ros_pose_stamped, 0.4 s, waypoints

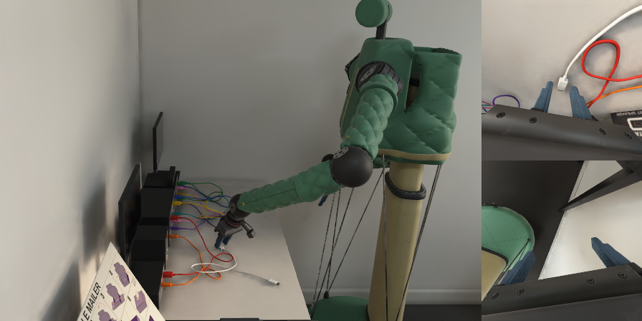R 247 -225 -5, 33 -15 -93, 68 -65 34, 110. L 621 419 26, 35 -27 -90, 61 80 0, 34. Base. Camera 413 2043 889, 9 -95 -31, -99 -11 4
right_pose: {position: {x: 0.2466, y: -0.2248, z: -0.0048}, orientation: {x: 0.900, y: 0.395, z: 0.121, w: 0.138}}
right_gripper: {position: 0.1100}
left_pose: {position: {x: 0.6212, y: 0.4187, z: 0.0264}, orientation: {x: 0.311, y: 0.923, z: -0.073, w: 0.215}}
left_gripper: {position: 0.0337}
base: {forward: 0.0000, left: 0.0000, turn_left: 0.000}

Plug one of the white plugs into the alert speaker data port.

right_pose: {position: {x: 0.2464, y: -0.2250, z: -0.0048}, orientation: {x: 0.900, y: 0.395, z: 0.121, w: 0.139}}
left_pose: {position: {x: 0.6212, y: 0.4186, z: 0.0177}, orientation: {x: 0.315, y: 0.922, z: -0.075, w: 0.214}}
